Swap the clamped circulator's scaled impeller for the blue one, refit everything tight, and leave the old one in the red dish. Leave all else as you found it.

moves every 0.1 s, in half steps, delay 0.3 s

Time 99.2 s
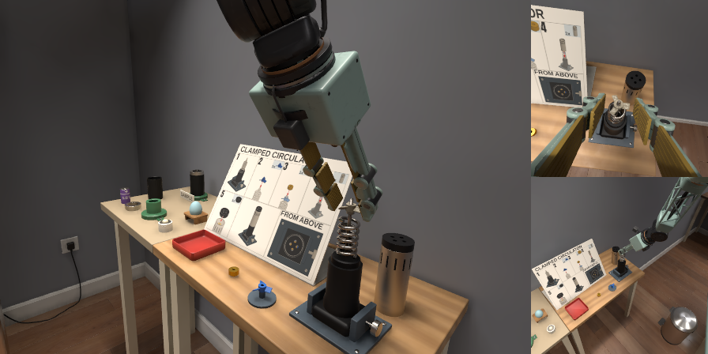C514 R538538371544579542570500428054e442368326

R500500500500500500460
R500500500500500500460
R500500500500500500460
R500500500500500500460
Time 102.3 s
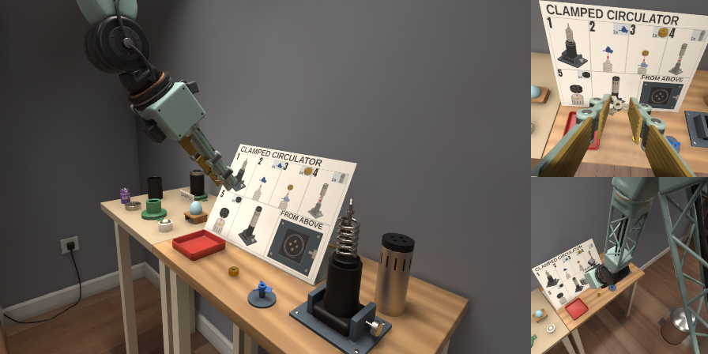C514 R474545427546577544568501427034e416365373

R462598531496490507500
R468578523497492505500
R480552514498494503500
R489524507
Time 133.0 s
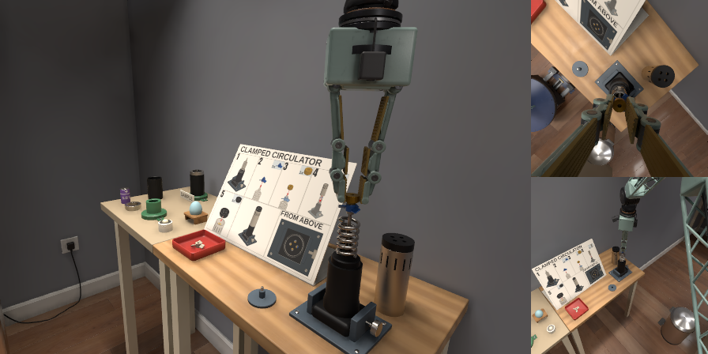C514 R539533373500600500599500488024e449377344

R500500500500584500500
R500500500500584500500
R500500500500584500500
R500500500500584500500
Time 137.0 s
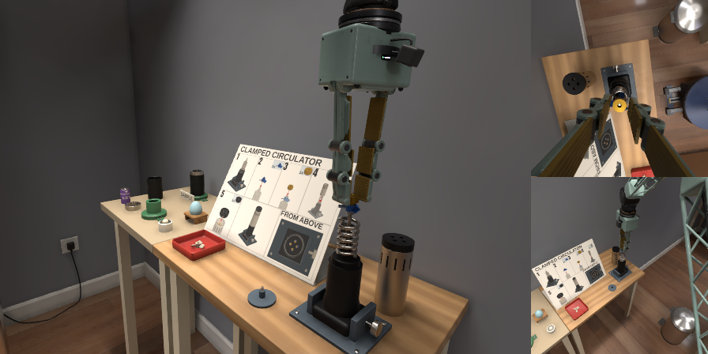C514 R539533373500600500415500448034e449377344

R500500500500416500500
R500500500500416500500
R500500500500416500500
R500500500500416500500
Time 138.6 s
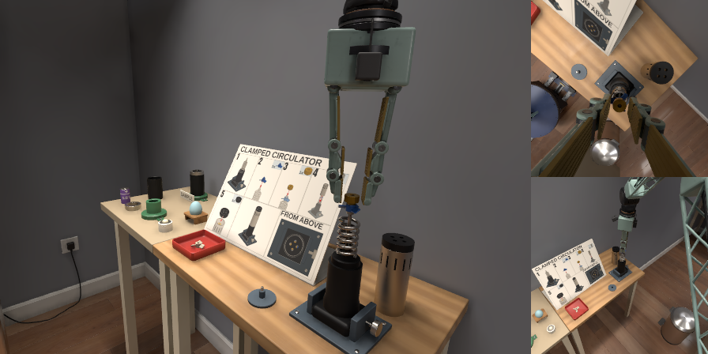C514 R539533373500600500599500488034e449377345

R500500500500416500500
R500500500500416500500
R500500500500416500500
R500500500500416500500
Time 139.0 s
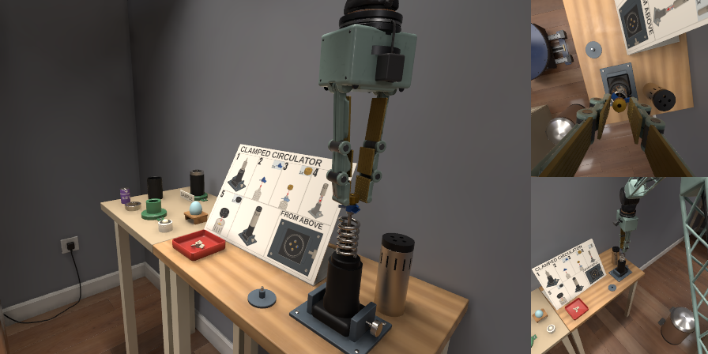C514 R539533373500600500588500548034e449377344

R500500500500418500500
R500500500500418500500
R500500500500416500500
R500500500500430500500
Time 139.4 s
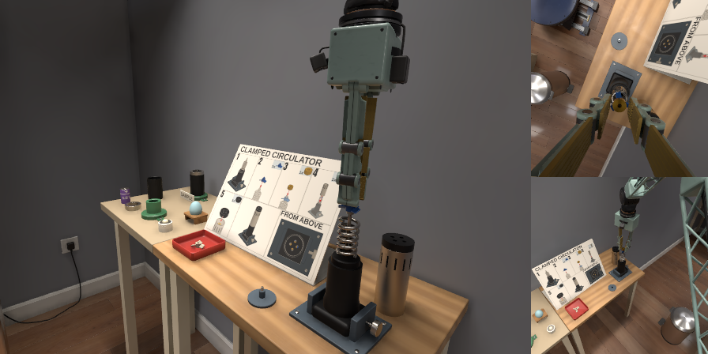C514 R539533373500600500544500590034e449377344

R500500500500464500500
hold
hold
R500500500500502500466
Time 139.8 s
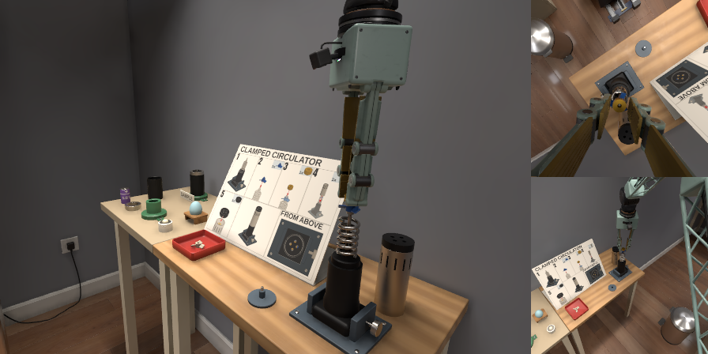C514 R539533373500600500491500600034e449377345

hold
hold
hold
hold
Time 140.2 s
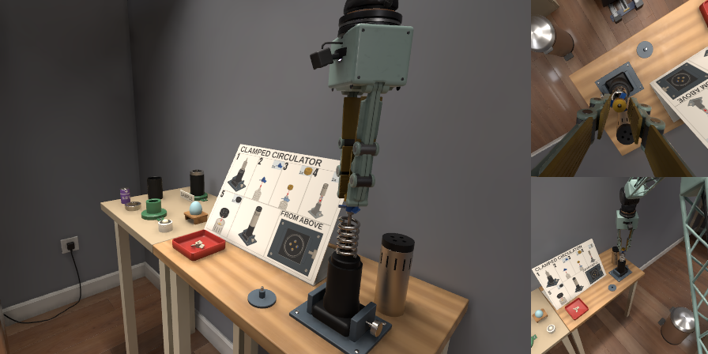C514 R539533373500600500491500600030e449377345

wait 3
R500500500500534500500
R500500500500568500500
R500500500500584500500
R500500500500584500500
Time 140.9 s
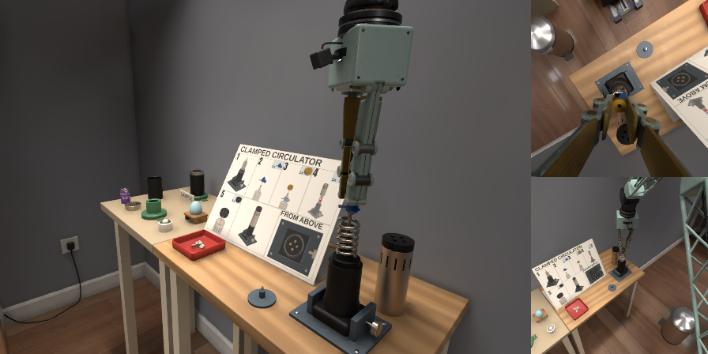C514 R539533373500600500491500600023e449377345

R500500500500584500500
R500500500500584500500
R500500500500584500500
R500500500500584500500
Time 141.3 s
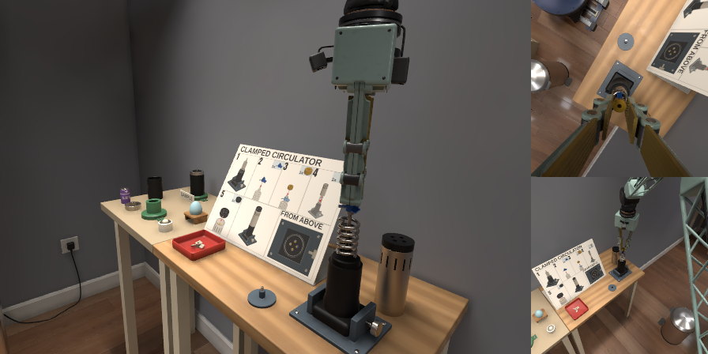C514 R539533373500600500545500590023e449377345

R500500500500584500500
R500500500500584500500
R500500500501584498500
R500500500501584498500
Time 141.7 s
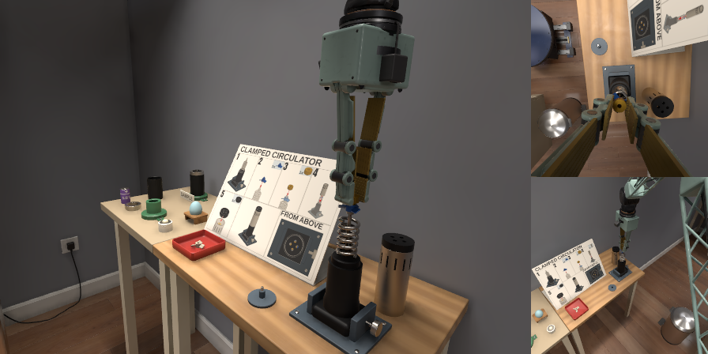C514 R539533373500600500588500547023e449377345

R500500500500584500500
R500500500499584502500
R500500500500584500500
R500500500500584500500
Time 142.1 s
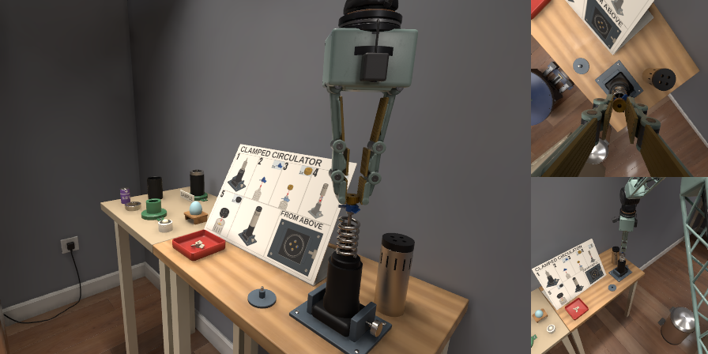C514 R539533373500600500599500487023e449377344

R500500500500584500500
R500500500500584500500
R500500500500584500500
R500500500500584500500
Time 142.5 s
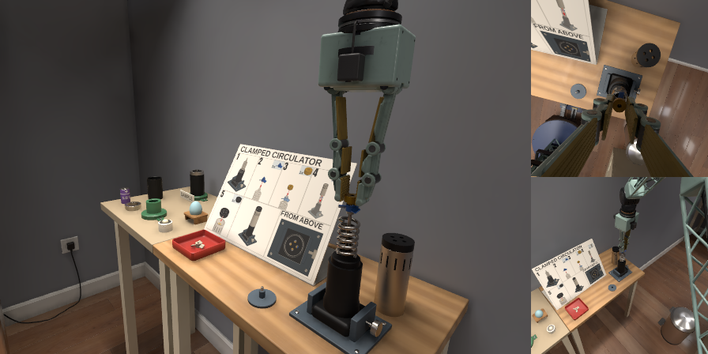C514 R539533373500600500573500432023e449377345

R500500500500584500500
R500500500500584500500
R500500500500584500500
R500500500500584500500
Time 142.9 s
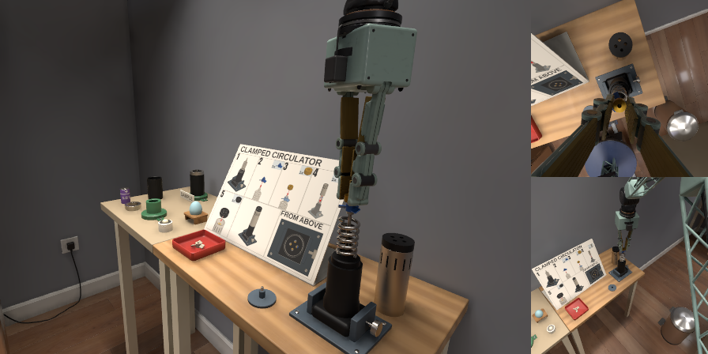C514 R539533373500600500520500402023e449377345

R500500500500584500500
R500500500500584500500
R500500500500584500500
R500500500500584500500
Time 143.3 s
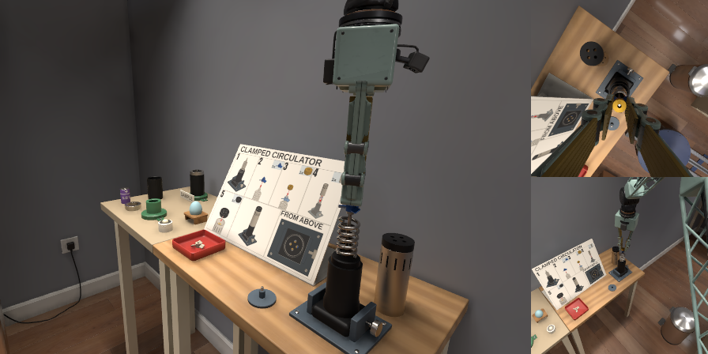C514 R539533373500600500467500406023e449377345

R500500500501584498500
R500500500501584498500
R500500500500584500500
R500500500500584500500
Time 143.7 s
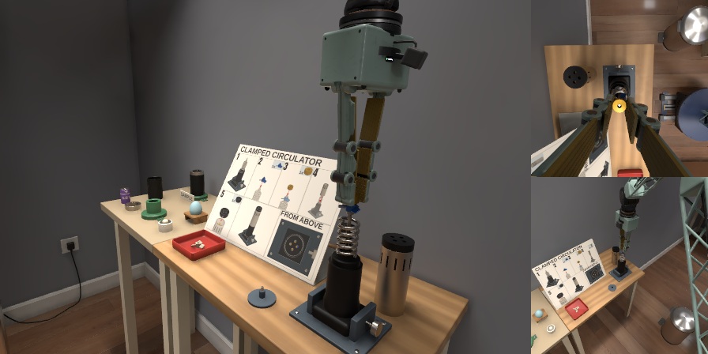C514 R539533373500600500414500449023e450377345

R500500500500584500500
R500500500500584500500
R500500500500584500500
R500500500500584500500
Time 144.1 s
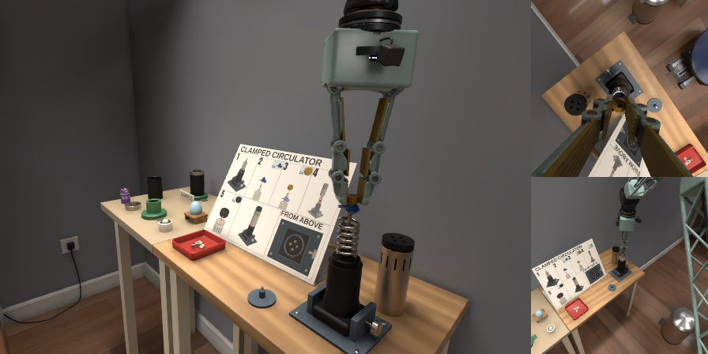C514 R539533373500600500400500508023e449377345

R500500500500584500500
R500500500500574500510
R500500500501544498500
hold
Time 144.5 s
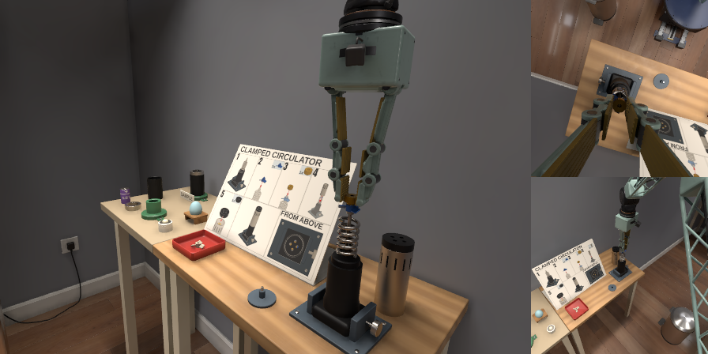C514 R539533373500600500423500564023e449377345

R500500500500500500500
R500500500500488500500
R500500500500458500500
R500498500500430500500
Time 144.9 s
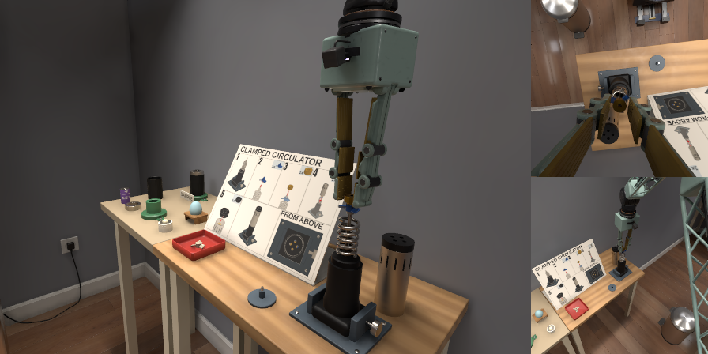C514 R539533373501600500451500587034e449377344

R500500500500418500500
R500502500500416500500
R500500500500418500500
R500500500500418500500
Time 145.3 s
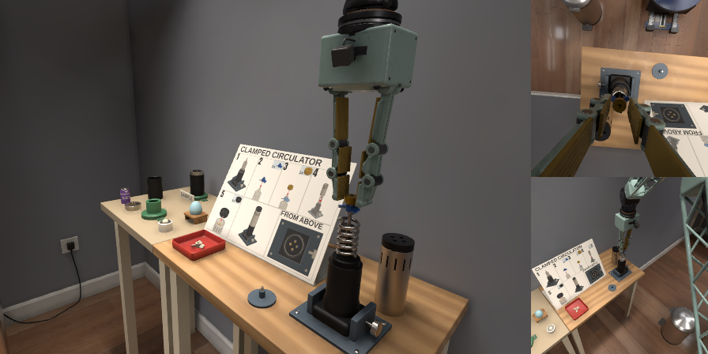C514 R539533373500600500429500570034e449377344

R500500500500416500500
R500500500500416500500
R500500500500418500500
R500500500500418500500
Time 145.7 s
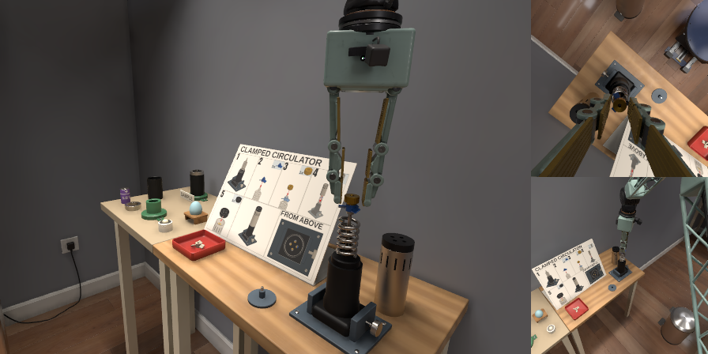C514 R539533373500600500401500517034e449377344

R500500500500418500500
R500500500498418499500
R500500500498416499500
R500500500500416500500
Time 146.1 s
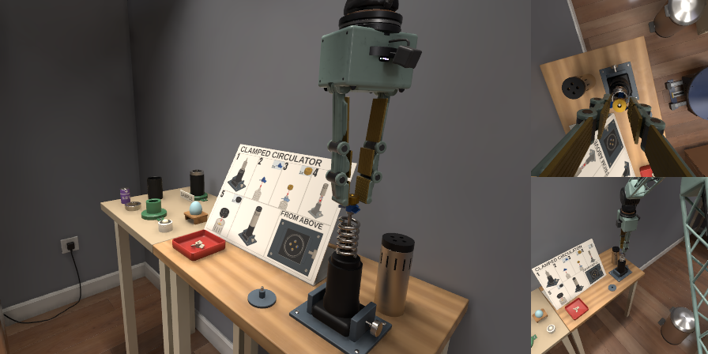C514 R539533373500600500410500457034e449377344

R500500500500418500500
R500500500500440500500
R500500500500472500500
hold
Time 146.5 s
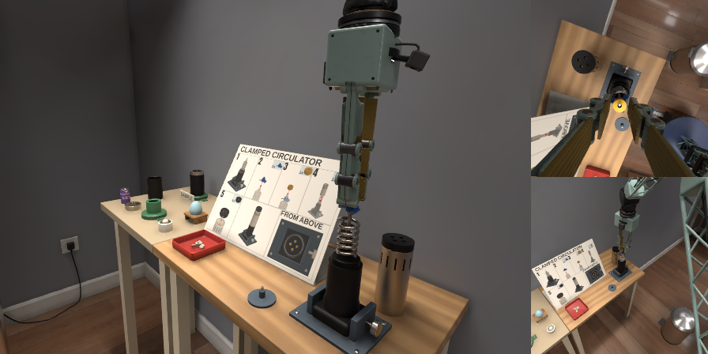C514 R539533373500600500451500413034e449377345

R500500500500500500467
hold
hold
hold
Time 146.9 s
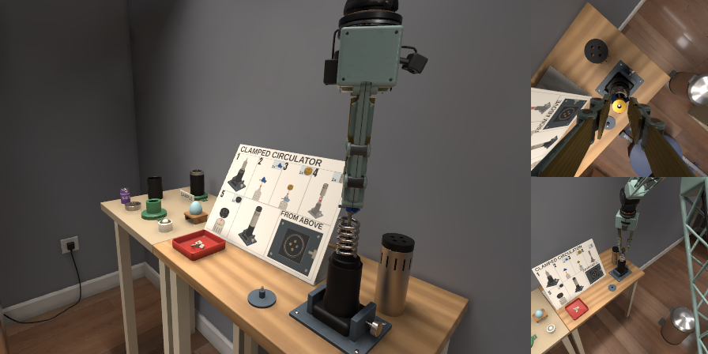C514 R539534373500600500477500403034e449377344

hold
hold
hold
R500500500500522500500
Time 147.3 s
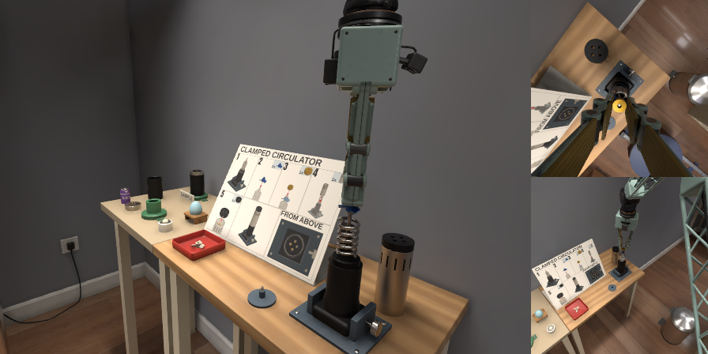C514 R539533373500600500477500403024e449377344

R500500500500554500500
R500500500500578500500
R500500500500584500500
R500500500500584500500
R500500500500582500500
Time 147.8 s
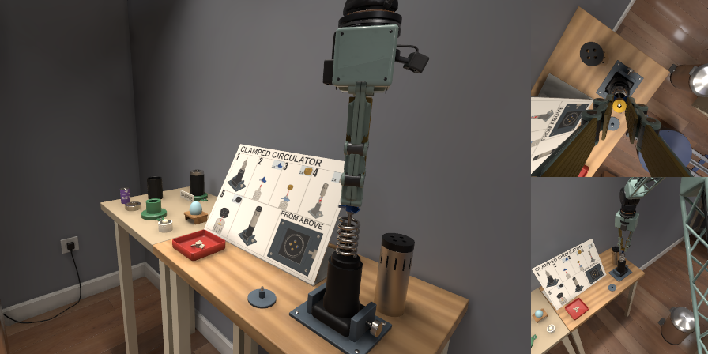C514 R539533373500600500460500408024e449377344

R500500500500582500500
R500500500500584500500
R500500500500584500500
R500500500502584501500
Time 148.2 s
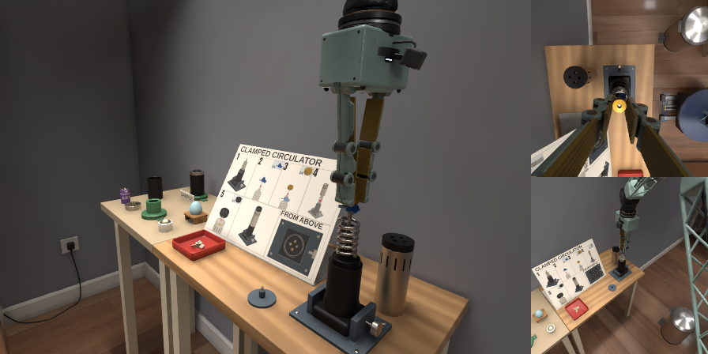C514 R539534373500600500414500448024e449377345

R500498500502582501500
R500498500500584500500
R500500500500584500500
R502500501500584500500
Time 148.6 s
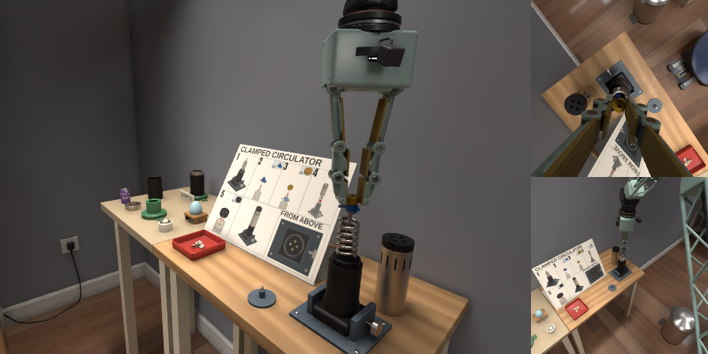C514 R539534373500600500400500507024e449377345

R500500500500584500500
R500500500500570500500
R500500500500546500500
R500498500500522500500
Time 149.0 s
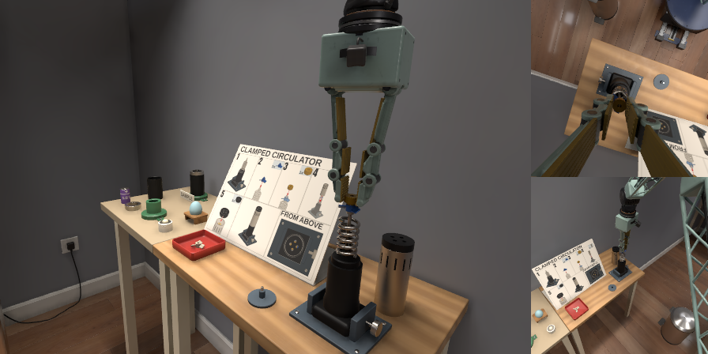C514 R539534373500600500422500563024e450377344

hold
hold
hold
hold
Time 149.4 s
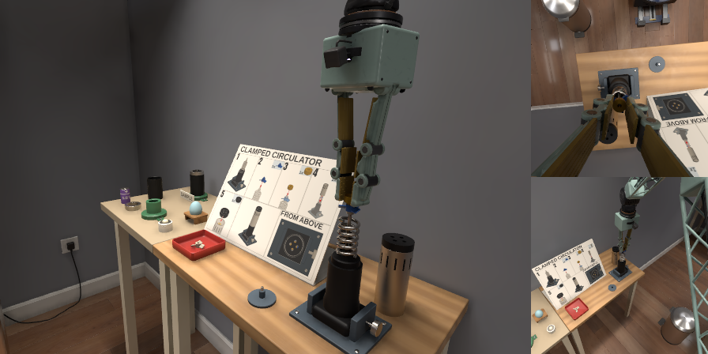C514 R539534373500600500449500586024e450377344

hold
hold
hold
R500496500500500500516
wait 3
R500496500500496500500
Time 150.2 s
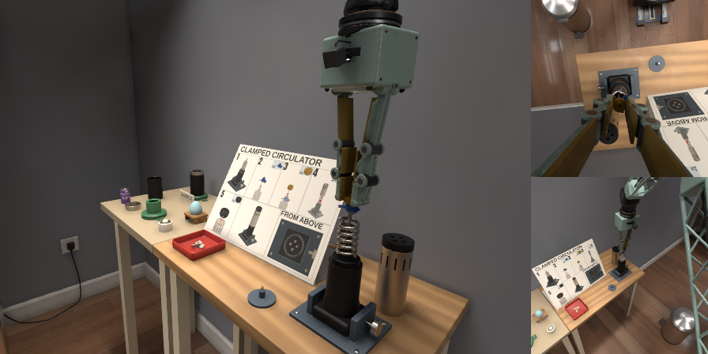C514 R539533373500600500450500587025e449377344

R500474500500478500500
R502452501500458500540
R511438504501438498540
R523444508499426497534
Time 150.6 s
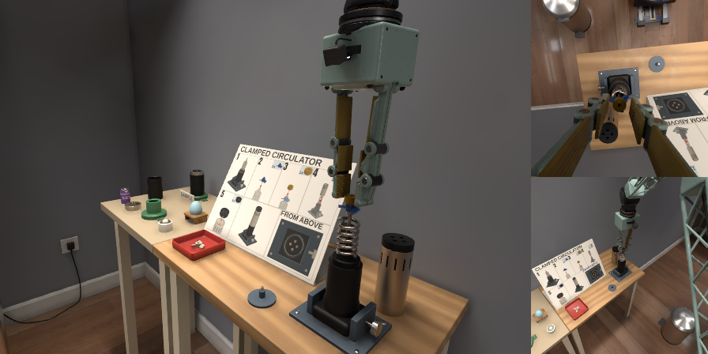C514 R539532373500600500448500585040e449377344

R541466517500420493500
R557488526499420490500
R569502528500422488500
R569508528498424487500
